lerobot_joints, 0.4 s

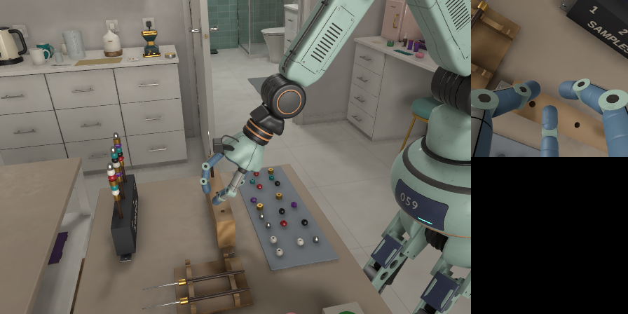R joints 13 24 113 3 -1 90, 554 -142 117, 55 -16 -82, -27 -96 0, 23, tips 0 -20 147, 17 10 146, -17 10 146. Torso joints 254. Base. Camera 816 456 562, -41 -78 -48, -88 48 -3
{"j1.pos": 13.2, "j2.pos": 23.8, "j3.pos": 113.5, "j4.pos": 3.1, "j5.pos": -0.9, "j6.pos": 90.1, "grip.pos": 16, "thumb_x.pos": 0.0, "thumb_y.pos": -19.6, "thumb_z.pos": 146.7, "index_x.pos": 16.7, "index_y.pos": 10.0, "index_z.pos": 146.1, "middle_x.pos": -17.1, "middle_y.pos": 10.2, "middle_z.pos": 146.4, "t1.pos": 253.8, "forward.pos": 0.0, "left.pos": 0.0, "turn_left.pos": 0.0}

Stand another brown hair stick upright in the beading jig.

{"j1.pos": 8.0, "j2.pos": 33.6, "j3.pos": 85.9, "j4.pos": 0.0, "j5.pos": 39.4, "j6.pos": 98.0, "grip.pos": 17, "thumb_x.pos": 0.0, "thumb_y.pos": -19.8, "thumb_z.pos": 146.7, "index_x.pos": 16.3, "index_y.pos": 9.7, "index_z.pos": 146.2, "middle_x.pos": -17.2, "middle_y.pos": 10.2, "middle_z.pos": 146.3, "t1.pos": 253.7, "forward.pos": 0.0, "left.pos": 0.0, "turn_left.pos": 0.0}
